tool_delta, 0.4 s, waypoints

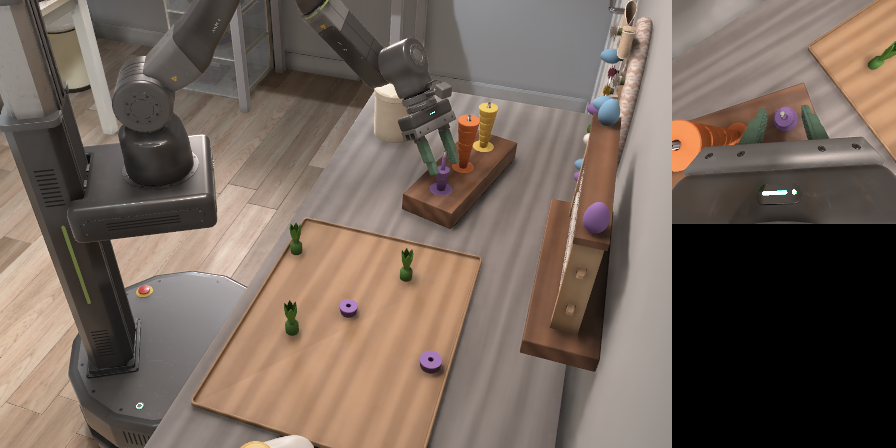R 211 823 1172, 37 82 -44, -76 0 -65, 49. Base. Camera 934, -1 64 77, 100 1 0

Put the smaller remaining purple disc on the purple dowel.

R542521456499500501500 B500500500
